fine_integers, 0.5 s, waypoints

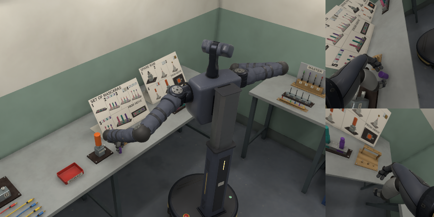R 397 -362 174, 0 -1 -100, 100 0 0, 34, tips 15 23 124, 23 71 126, 6 71 125, -10 40 66, -21 39 60. L 227 543 40, 0 0 -100, -76 65 0, 33, tips 15 -23 124, 24 -71 126, 6 -71 125, -10 -40 66, -21 -39 59. Base. Camera -1287 996 1494, 72 -36 -59, -45 -89 0
39692,-36198,17427,22240,22134,-94,3381,1464,2257,12433,2326,7145,12578,640,7132,12507,-953,4041,6582,-2137,3915,5967,22673,54252,3993,-13076,28555,-56,3295,1510,-2290,12422,2404,-7105,12557,636,-7064,12471,-995,-4026,6583,-2092,-3885,5940,0,0,0

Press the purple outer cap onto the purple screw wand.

39689,-36189,17437,22242,22133,-98,3378,1474,2267,12434,2332,7162,12592,643,7139,12504,-957,4041,6594,-2121,3919,5971,22723,54232,3541,-13056,28551,-54,3193,1516,-2484,12423,2403,-6858,12556,635,-6912,12523,-1000,-4029,6570,-2058,-3889,5941,-1,0,-2
